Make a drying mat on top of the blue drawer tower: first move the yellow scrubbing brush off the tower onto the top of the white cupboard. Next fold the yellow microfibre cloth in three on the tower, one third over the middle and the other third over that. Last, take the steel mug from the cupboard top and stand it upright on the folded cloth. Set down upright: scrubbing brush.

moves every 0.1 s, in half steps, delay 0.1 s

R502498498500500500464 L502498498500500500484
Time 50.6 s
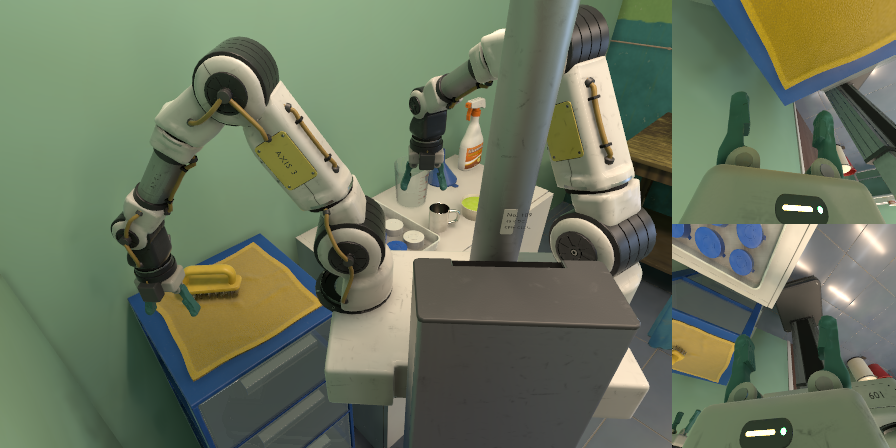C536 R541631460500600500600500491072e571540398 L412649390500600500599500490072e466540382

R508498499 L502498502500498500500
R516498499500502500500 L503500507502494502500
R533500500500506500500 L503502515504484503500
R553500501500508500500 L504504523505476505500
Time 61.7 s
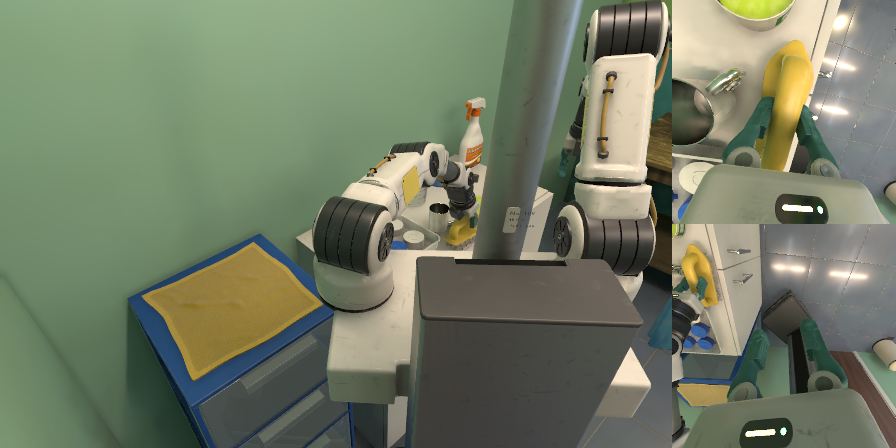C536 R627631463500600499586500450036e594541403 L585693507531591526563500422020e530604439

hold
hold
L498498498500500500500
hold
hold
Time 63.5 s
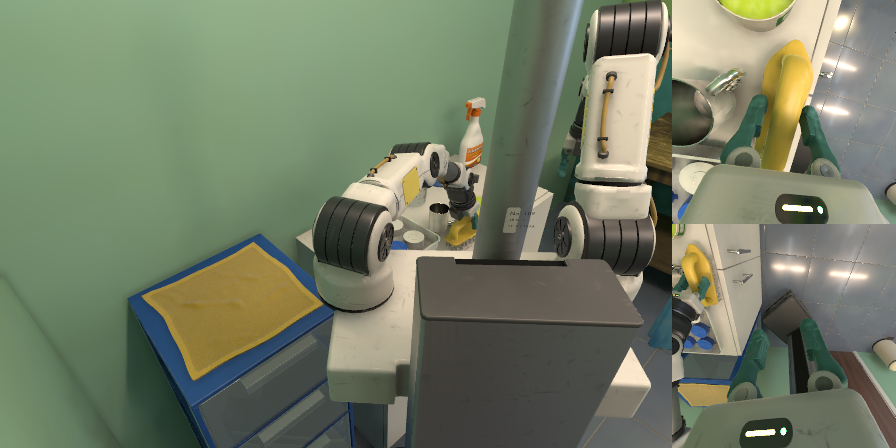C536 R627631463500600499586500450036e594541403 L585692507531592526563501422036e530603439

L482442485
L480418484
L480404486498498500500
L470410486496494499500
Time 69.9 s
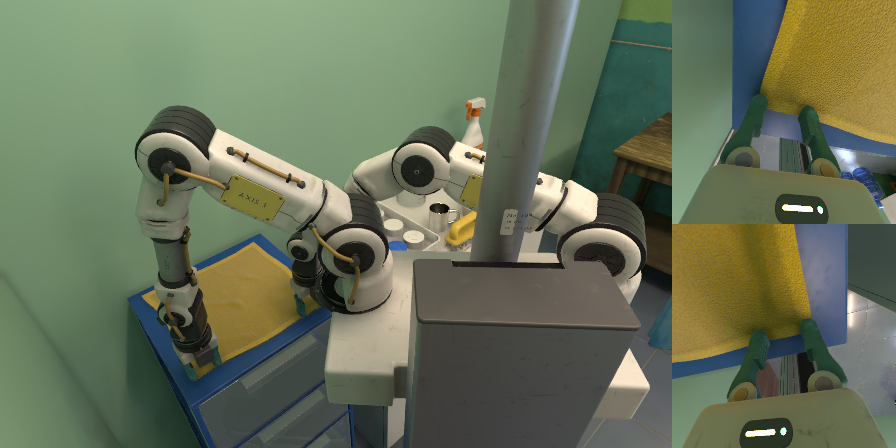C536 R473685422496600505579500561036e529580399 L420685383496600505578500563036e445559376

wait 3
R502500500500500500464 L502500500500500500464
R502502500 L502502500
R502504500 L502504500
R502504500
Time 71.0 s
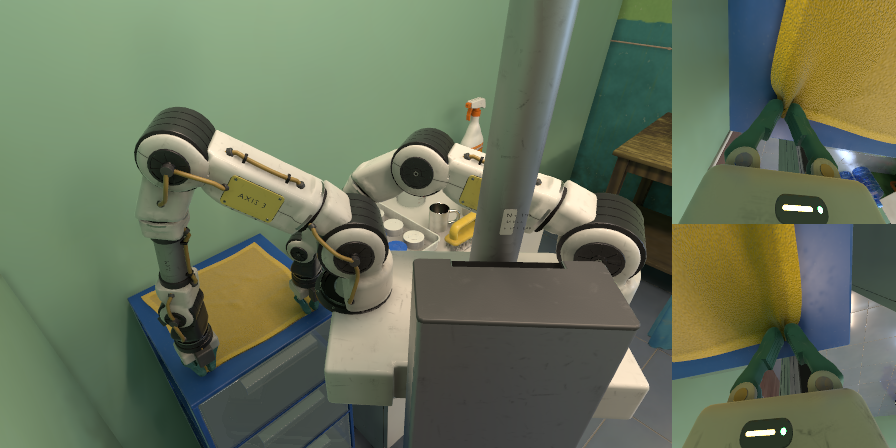C536 R472686422495600505579501561002e529581399 L420686383496600505578500563004e444559376

hold
hold
R507490495 L507488493
R510478488 L515472486
R516462480502500500500 L520456481502500502500
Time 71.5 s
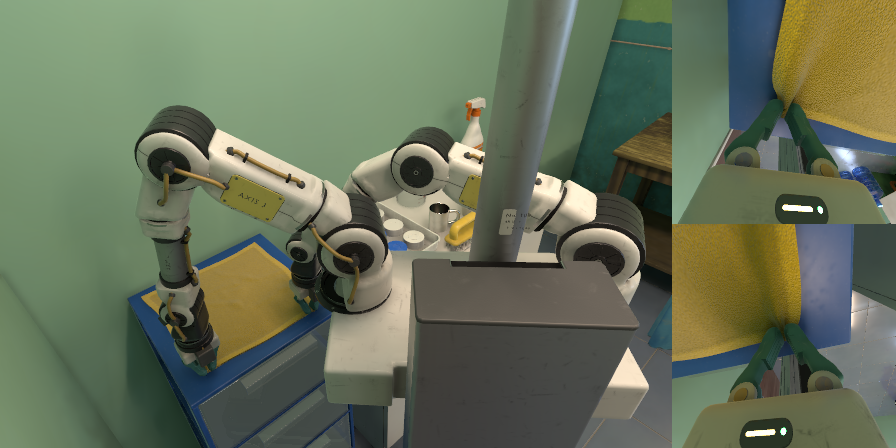C536 R472684421495600505579500561002e529579398 L421684383496600505578500563003e446557375

R516452478 L519446485504500503500
R503450492504500503500 L501446508505500505500
R485456516508500503500 L475452536509502508500
R466456545511500508500 L452452565514502511500
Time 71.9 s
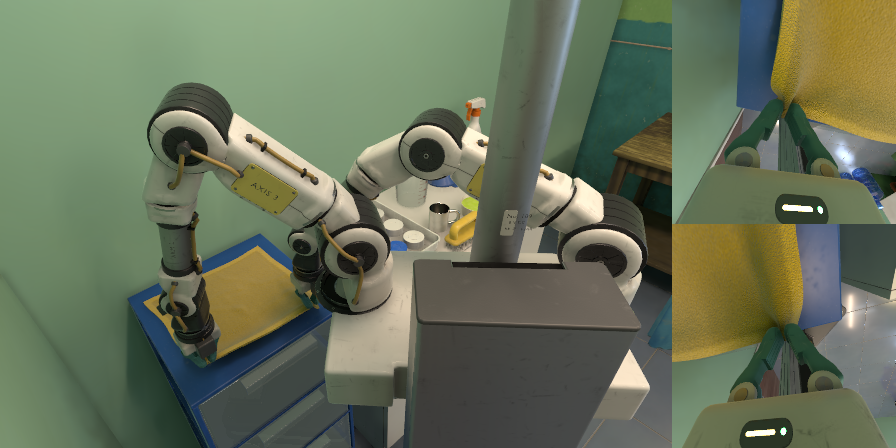C536 R473675419494599508579500561002e531571396 L422674384493599509578500562003e453550373

R452454565512500510500 L437454582518502513500
R445460578514500513500 L431478589520502516500
R443476581516500513500 L434510588518502515500
R443506579516500513500 L445544571514502511500
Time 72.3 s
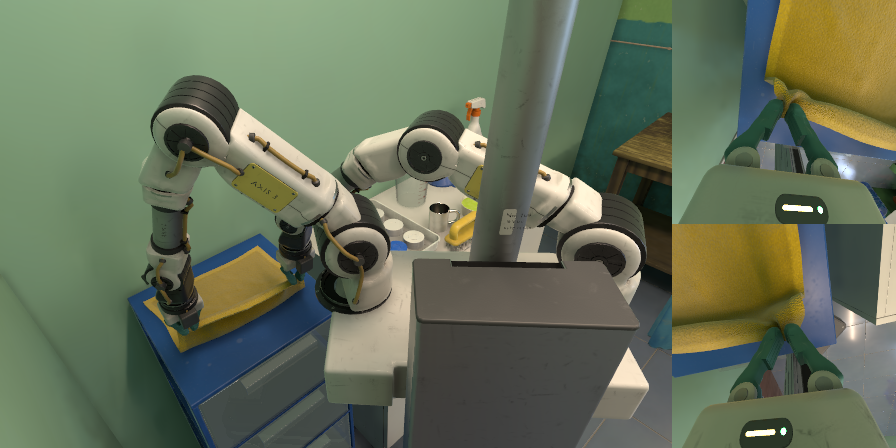C536 R462668433487598517579500561002e530576398 L409670400484597520579500561003e452551374

R447534572514502511500 L458560553509502508500
R462554556511502508500 L474556532505500505500
R475558540507500507500 L487540516
R488548524 L497518504
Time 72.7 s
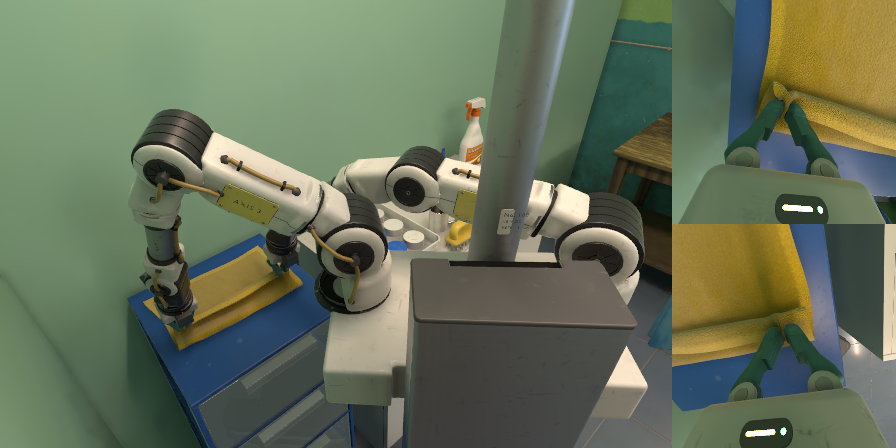C536 R454675444483596523580500560002e528590400 L402680408482595524579500561003e444560376

R496534513
R499518506 L502498498
R502508500502500500500
hold
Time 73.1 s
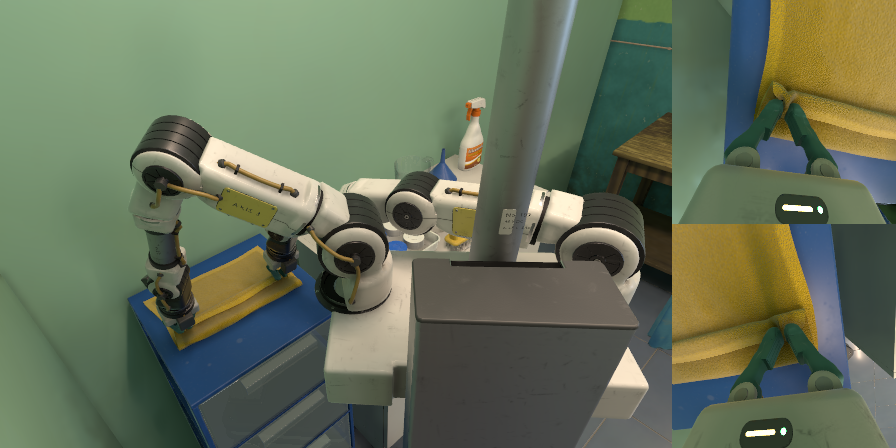C536 R452682447481595524579500561002e527602401 L402682409481595524579500561003e442562376

hold
hold
R504498499500500500534 L502498498500500500533
hold
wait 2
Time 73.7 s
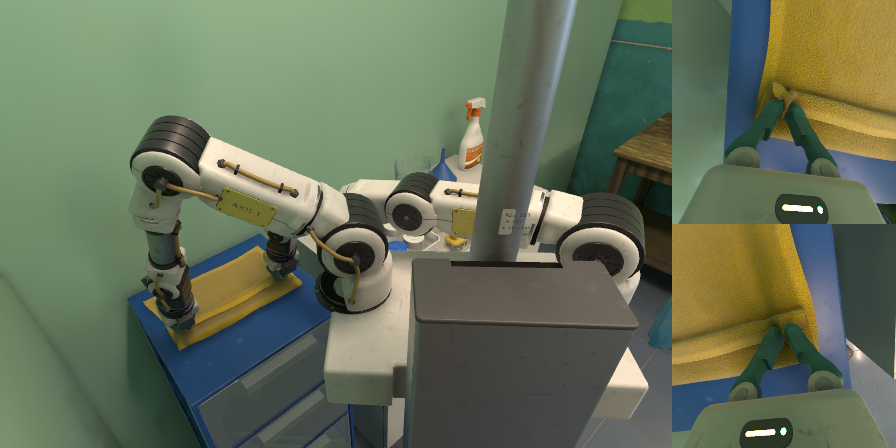C536 R452682447481595525579500561005e527602401 L402682409481595524579500561016e442562376

hold
hold
R502490500 L500492502
R497480506 L497482508
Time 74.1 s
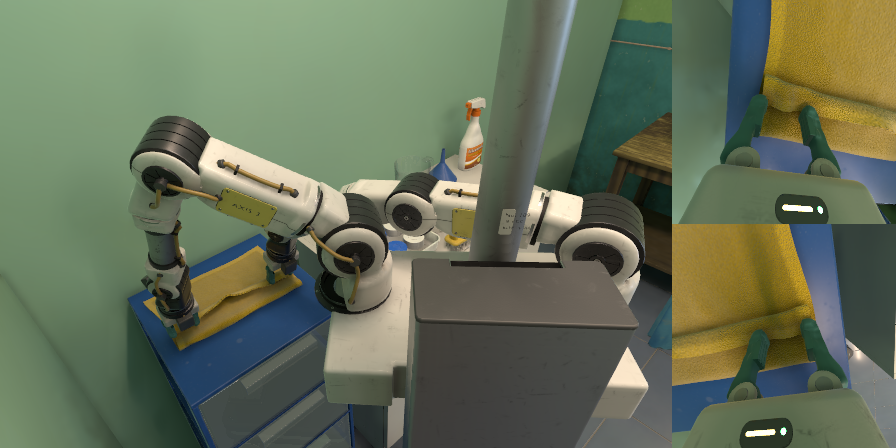C536 R452682447481595525579500561036e527602401 L402682408481595524579500561037e442562376

R500462514 L487470518500502500500
R510446524500502500500 L474460534498502500500
R535436531498504500500 L456462551496504497500
R569436533496506499500 L439474566493506495500
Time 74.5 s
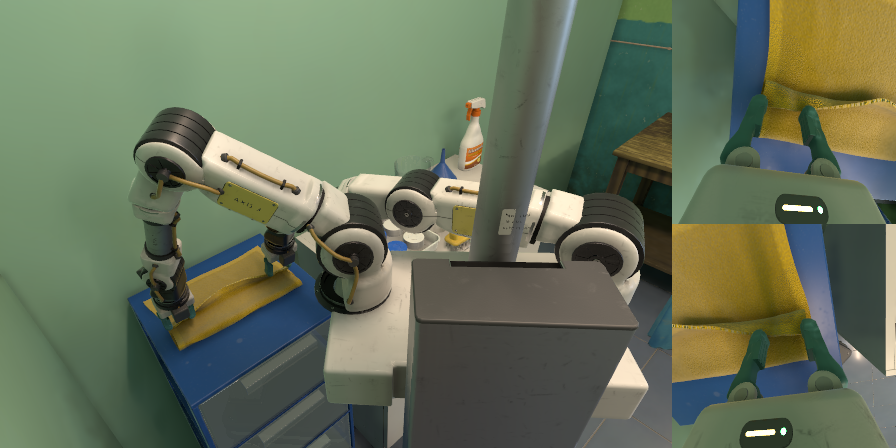C536 R452674450481595525580500560036e528595403 L398676413482595524580500560037e444559382

R596440531496508497500 L429488577491508494500
R608444530496508497500 L425494580491508494500
R610448530496508497500 L430508575492506497500
R612450530496508497500 L440528562494504497500
